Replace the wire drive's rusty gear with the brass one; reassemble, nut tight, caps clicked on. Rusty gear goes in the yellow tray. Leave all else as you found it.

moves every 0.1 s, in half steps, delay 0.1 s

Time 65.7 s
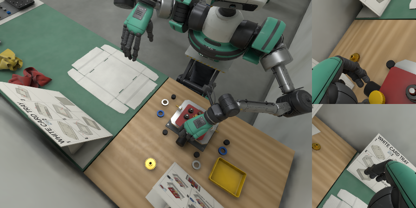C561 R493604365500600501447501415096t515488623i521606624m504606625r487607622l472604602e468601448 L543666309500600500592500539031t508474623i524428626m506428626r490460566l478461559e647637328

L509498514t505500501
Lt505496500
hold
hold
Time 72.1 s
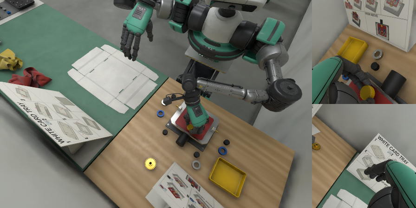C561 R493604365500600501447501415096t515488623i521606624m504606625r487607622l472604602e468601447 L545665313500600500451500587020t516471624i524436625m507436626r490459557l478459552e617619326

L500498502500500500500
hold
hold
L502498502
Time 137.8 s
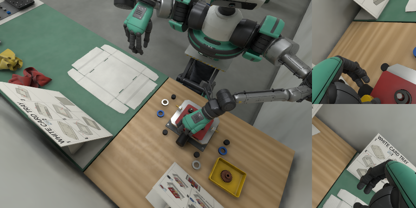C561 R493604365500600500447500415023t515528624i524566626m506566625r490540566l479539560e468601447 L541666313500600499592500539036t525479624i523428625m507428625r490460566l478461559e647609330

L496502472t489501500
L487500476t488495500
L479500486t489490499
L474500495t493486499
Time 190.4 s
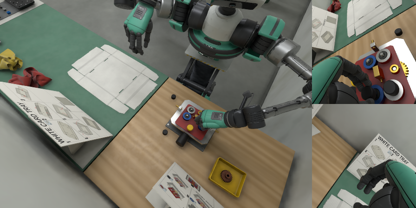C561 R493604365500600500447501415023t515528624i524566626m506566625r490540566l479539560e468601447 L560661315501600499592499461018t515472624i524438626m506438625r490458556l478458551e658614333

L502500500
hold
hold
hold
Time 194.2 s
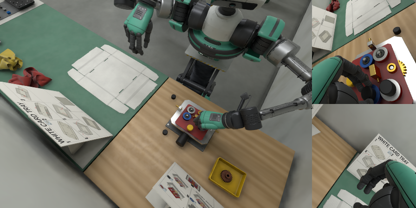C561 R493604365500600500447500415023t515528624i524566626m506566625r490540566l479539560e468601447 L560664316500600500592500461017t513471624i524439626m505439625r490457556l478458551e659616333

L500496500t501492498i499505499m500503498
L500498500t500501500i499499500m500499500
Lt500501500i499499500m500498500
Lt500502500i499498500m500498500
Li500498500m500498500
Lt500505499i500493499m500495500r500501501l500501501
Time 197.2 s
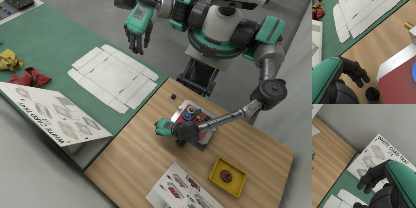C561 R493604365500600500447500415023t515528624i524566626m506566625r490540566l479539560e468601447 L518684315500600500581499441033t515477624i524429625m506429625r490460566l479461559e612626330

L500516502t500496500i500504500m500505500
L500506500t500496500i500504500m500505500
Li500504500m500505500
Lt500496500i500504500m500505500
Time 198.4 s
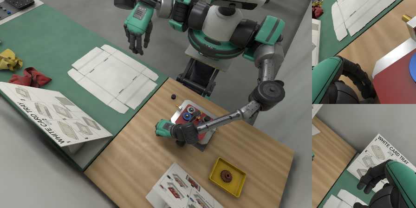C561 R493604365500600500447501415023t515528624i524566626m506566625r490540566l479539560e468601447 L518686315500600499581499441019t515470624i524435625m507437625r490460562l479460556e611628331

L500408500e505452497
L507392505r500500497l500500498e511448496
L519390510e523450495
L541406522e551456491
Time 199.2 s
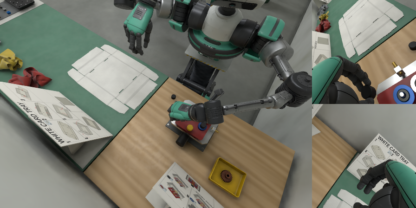C561 R493604365500600500447501415023t515528624i524566626m506566625r490540566l479539560e468601447 L533657323500600499580499440018t515470624i524436625m506438625r490459557l479459552e628613328

L551526528m500507497
L519532512
L505520503
hold
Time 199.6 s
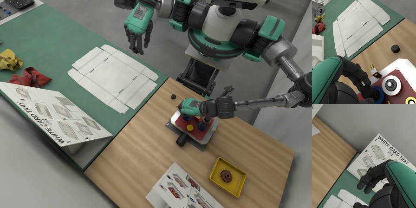C561 R493604365500600500447501415023t515528624i524566626m506566625r490540566l479539560e468601447 L542661328500600499580499440018t515470624i524436625m506438625r490458556l478459551e641614328

hold
hold
hold
L500508500t502483495i499509498m500508497
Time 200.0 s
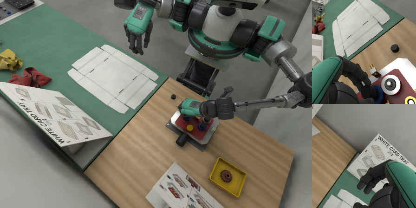C561 R493604365500600500447500415023t515528624i524566626m506566625r490540566l479539560e468601447 L543661328500600499580499440018t515470624i524436625m506438625r490458556l478459551e641614328

L502516500t503474490i498513496m500513495
L504520501t503471488i498515495m500514493
L502520502t503470488i497516495m499515494
L500518502m499515493
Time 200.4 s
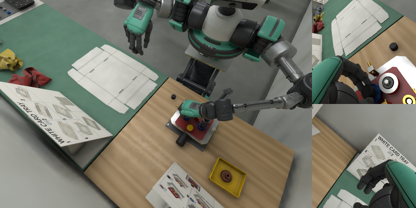C561 R493604365500600500447501415023t515528624i524566626m506566625r490540566l479539560e468601447 L543664328500600500580499440017t515469624i524436625m507439625r490458556l478459551e642615328

L500520502
L502520500
hold
hold
L502512500
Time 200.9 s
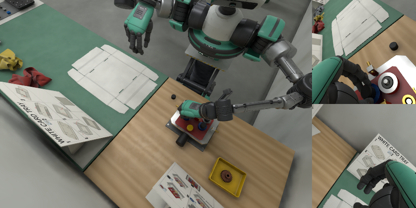C561 R493604365500600500447500415023t515528624i524566626m506566625r490540566l479539560e468601447 L543665328500600499580500440017t514469624i524437625m506439625r490458556l478459551e642616328

L502506500
L500500500
L500496502
hold
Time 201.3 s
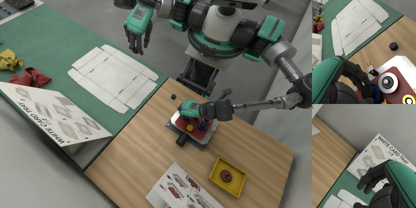C561 R493604365500600500447501415023t515528624i524566626m506566625r490540566l479539560e468601447 L543664328500600500580499440017t514470624i524437625m506439625r490458556l478459551e642616328

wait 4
L502496500
L502494500
hold
hold
L500496502t503477492i498512496m500511496
Lt501492498i499504499m500504499
L500498502t500501500i500499500m500499500
Lt500501500i500499500
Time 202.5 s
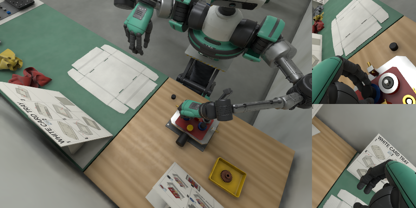C561 R493604365500600500447501415023t515528624i524566626m506566625r490540566l479539560e468601447 L543664328500600500580499440019t515470624i524436626m506438626r490458556l478459551e642616328

Lt500501500i500498500m500498500
Lt500502500i500498500
Lt500505499i500495499m500494499r500501501l500501501
Lt500507500i500494500m500490499r500503503l501502503
L502498500t501505500i500496500m500493500r500502506l501502505
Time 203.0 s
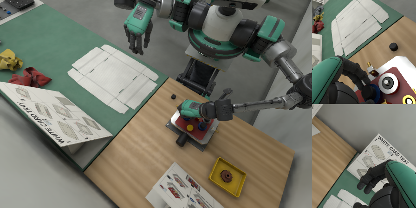C561 R493604365500600500447500415023t515528624i524566626m506566625r490540566l479539560e468601447 L543664328501600500580499440028t514475624i524431625m506433625r490458557l478459552e642616328

L500484500m500497500
L498464502r500500503e500482502
L492458530r500500502l500500502e498476502
L483466565r500500502e492476502
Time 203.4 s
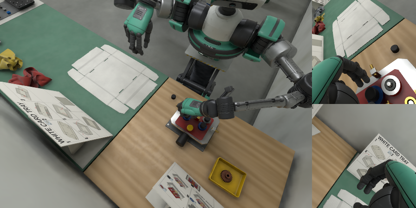C561 R493604365500600501447501415023t515528624i524566626m506566625r490540566l479539560e468601447 L543659328500600499580499440035t515479624i524428626m506428625r490460562l479461556e642614328

L475480593r500500502l500500502e488484501
L469492605r500500502l500500502e480482500
L468498609r500500502e471482500
L470506611e467482501
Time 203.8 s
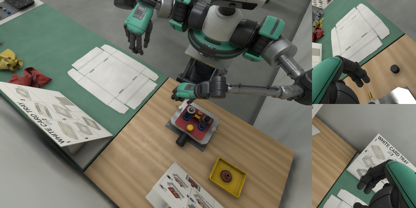C561 R493604365500600500447501415023t515528624i524566626m506566625r490540566l479539560e468601447 L537656347501600499580499440036t515479624i524428626m506428625r490460565l478461559e639610329

L474526598502498502500e467490501
L479554582
L489584553
L495598526
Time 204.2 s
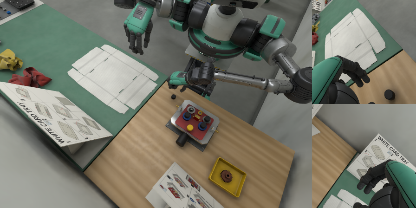C561 R493604365500600500447500415023t515528624i524566626m506566625r490540566l479539560e468601447 L532664366501600500581499441036t515479624i524428626m506428625r490460566l478461559e632608329

L499588504e489530496
L502566500e493522497
L502534500
hold
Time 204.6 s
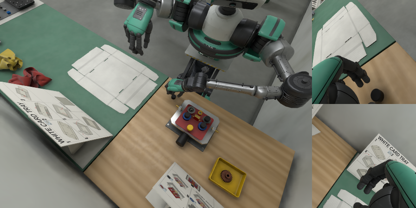C561 R493604365500600501447501415023t515528624i524566626m506566625r490540566l479539560e468601447 L532680367500600500581500441036t515479624i524428626m506428625r490460566l478461559e629614328

hold
hold
hold
L498516500
L498532502t500497500i500504500m500502500
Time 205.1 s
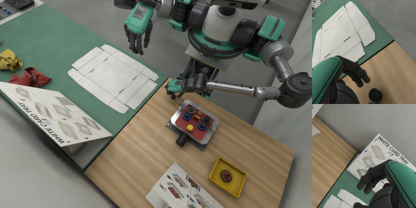C561 R493604365500600500447500415023t515528624i524566626m506566625r490540566l479539560e468601447 L532680367500600500581500441036t515479624i524428626m506428625r490460566l478461559e629615328

L498538502t500495500i500506500m500505500
L500530500t500495500i500506500
L500518500t500496500i500506500m500505500
Lt500496500i500506500m500505500
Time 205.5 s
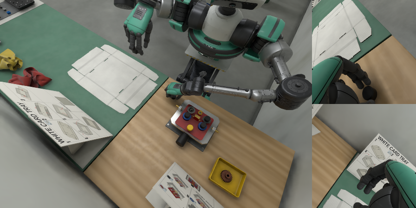C561 R493604365500600500447501415023t515528624i524566626m506566625r490540566l479539560e468601447 L532687367500600500581500441026t515474624i524434626m506433625r490460566l478461559e628618328

Lt500496500i500506500
Lt500501500i500501499m500505500
Lm500505500
Lm500505500
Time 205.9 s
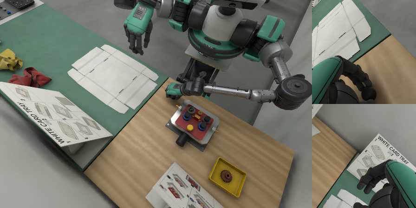C561 R493604365500600500447500415023t515528624i524566626m506566625r490540566l479539560e468601447 L532687367500600500581500441022t515474625i524437626m506438625r490460566l478461559e628618328

L502500500t500493499i499504500m500500499
Lt500487497i499506499m500501498r500499498l501500498
Lt500490498i499505499m500500499r500500497
L500490500t501490498i499506499m500503499l501500497
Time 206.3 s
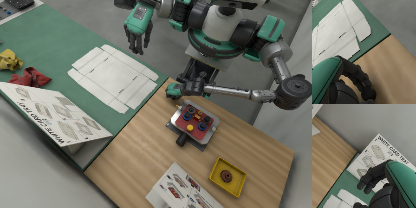C561 R493604365500600500447500415023t515528624i524566626m506566625r490540566l479539560e468601447 L532687367500600500581500441020t515473624i524438626m506438625r490460565l479461558e628618328

L498472500t502489497i499506498m500505498r500500497
L498442500t502489498i499507498r500500497l501500498e504472501
L500416500r500500497l500500498e509460502
L501398496r500500497l500500498e513454505
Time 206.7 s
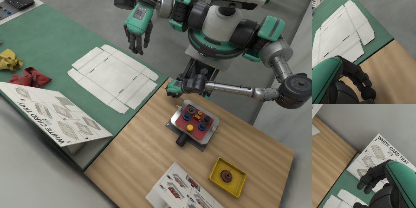C561 R493604365500600500447501415023t515528624i524566626m506566625r490540566l479539560e468601447 L532680367500600500581500441019t515472624i524438626m506438625r490460561l479461555e628616328

L506392489
L516404468t502487496i498508497r500499497l500499498
L535434442t502489497i499507498
L545462415500502498500t502487496l500499498
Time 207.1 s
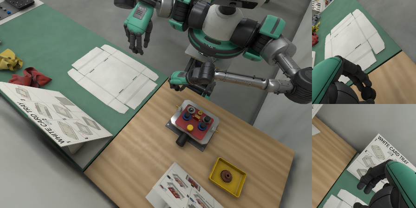C561 R493604365500600500447500415023t515528624i524566626m506566625r490540566l479539560e468601447 L534660363500600500581500441019t515472624i524438626m506438625r491459558l479460553e633608329

L551484403t502486496i498508497m500506498r499499499l500499499e556514502
L553498403t502485496i498509497l500499499e554512505
L551502405r499499499l500499499
L541510426r500498499
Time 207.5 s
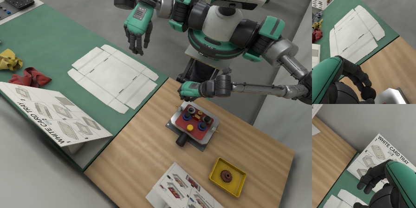C561 R493604365500600501447501415023t515528624i524566626m506566625r490540566l479539560e468601447 L544657344500600500580500440019t515472624i524438625m507438625r490459557l478459551e644610329

L524524458t501487497
L509528484t501489497i498508498m499505498
L501516496t501490498i499507498m499504499
L500506500
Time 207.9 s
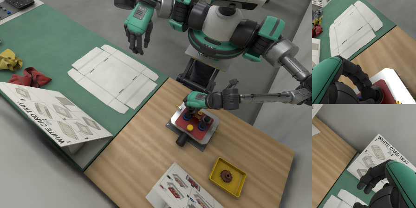C561 R493604365500600500447500415023t515528624i524566626m506566625r490540566l479539560e468601447 L549661336501600500580500440019t515472624i524438626m506438625r490457556l478459551e649614330

Li499507498
hold
Lt502487497i498508498m500505498
L500506502t503480494i498511496m500508496r500500501l500500501
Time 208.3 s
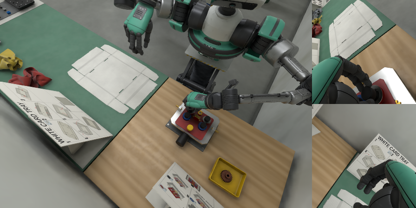C561 R493604365500600500447500415023t515528624i524566626m506566625r490540566l479539560e468601447 L549661336501600500580499440019t515472625i524439626m506438625r490457556l478459551e649614330

L501514504t503478493i497512496m500509496
L501520504t503476492i497514495m500510496
L500518502r500500499l500500499
L500518500
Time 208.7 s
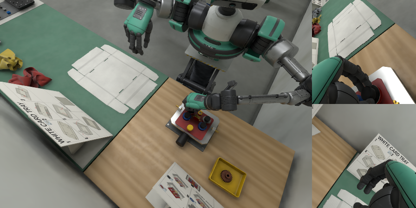C561 R493604365500600500447500415023t515528624i524566626m506566625r490540566l479539560e468601447 L549664337501600500580499440018t515472624i524439626m506439625r490457557l478458552e649615330

L500520502t503474491i498515495m500511496
L500520500t503471489i497516494m499512495
Lt504468487i497517493m499513494
L502518500i497516494m499513494
hold
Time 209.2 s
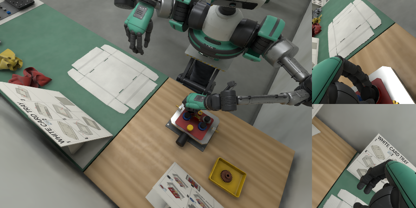C561 R493604365500600500447500415023t515528624i524566626m506566625r490540566l479539560e468601447 L549665337500600499580500440017t515472624i524440625m505440624r490457556l478458551e649616330

Li497515494
L500514500
L500508500
L500500500e498492500
L500496500
L500494500
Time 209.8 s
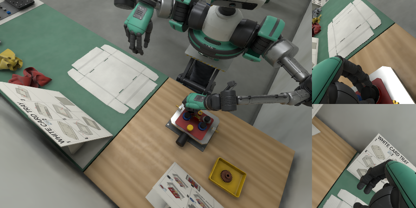C561 R493604365500600500447501415023t515528624i524566626m506566625r490540566l479539560e468601447 L549664337501600500580499440017t515472624i525440625m505440624r490457556l478458551e649615330

Lt503471490i496514495m500512495
L500494500t502477492i497511496m500509496
Lt502474491i497513495m500511495
Lt503471489i497515494m500513494
Lt502477492i498512495m500510495
L500496500t501492498i499504499m500503499
L500498500t500501500i500499500m500499500
Lt500501500i500499500m500499500
Lt500502500i500498500m500498500
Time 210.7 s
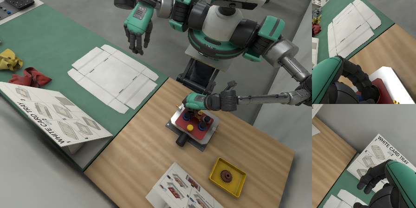C561 R493604365500600500447500415023t515528624i524566626m506566625r490540566l479539560e468601447 L549664337501600500580499440021t515473625i524438626m505438625r490457556l478458551e649614330

Lt500502500i500498500m500498500
Lt500505500i499493500m500495500r500501502l500501501
Lt500506500i499491500m500492500l501503503
L500494502t500503500i500493500m501493500r500502506l500501504
L500476502r500501504l501501503
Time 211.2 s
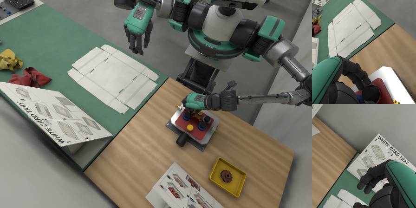C561 R493604365500600500447501415023t515528624i524566626m506566625r490540566l479539560e468601447 L549664337501600500580499440031t515478625i524431626m505432625r490458557l478460552e649614330

L502452500t500501500i500498500m501497500l501500505
L510426498500496500500t500507500i500493500m500492500r500500502
L522414495500486500500t500512500i500488500m500488500l500500504e525468511
L539412492500474500500t500510500m500490500r500500502l500500502e547468519
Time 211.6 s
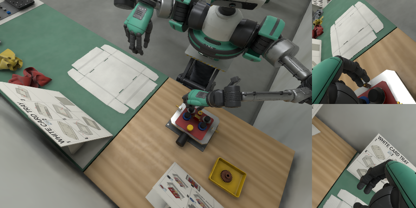C561 R493604365500600500447501415023t515528624i524566626m506566625r490540566l479539560e468601447 L549655337501600500581499441040t515481625i524426626m506426625r490459562l479461557e650612330

L550420487500466500500r500500502e559474526
L556426486500464500500r500500502
L551434489502468500500r500500502
L539450492502476500500
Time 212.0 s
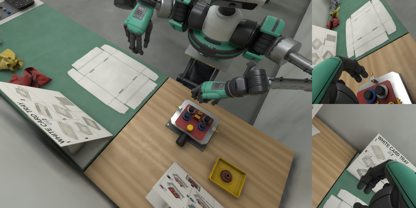C561 R493604365500600500447501415023t515528624i524566626m506566625r490540566l479539560e468601447 L558639334500600499591500459060t515490625i524416626m506416625r490459564l478461559e660607335

L523468495500484500500r500501501
L509486496
L502494500
hold
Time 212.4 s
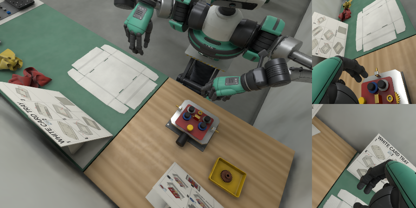C561 R493604365500600500447501415023t515528624i524566626m506566625r490540566l479539560e468601447 L564631333500600499596500471060t515491625i524416626m506416625r490460566l478461559e666606338

hold
hold
hold
hold
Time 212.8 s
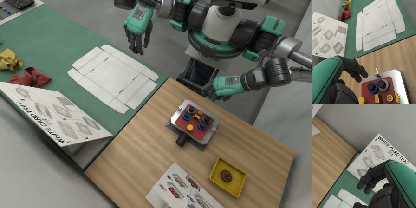C561 R493604365500600500447501415023t515528624i524566626m506566625r490540566l479539560e468601447 L564631333500600500596500471060t515491625i524416626m506416625r490460566l478461559e666606338

hold
hold
hold
hold
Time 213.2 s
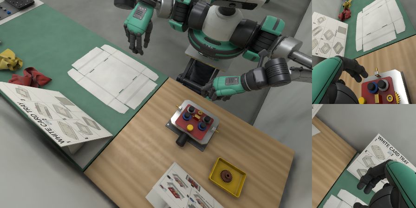C561 R493604365500600500447500415023t515528624i524566626m506566625r490540566l479539560e468601447 L564631333500600500596500471060t515491625i524416626m506416625r490460566l478461559e666606338

done
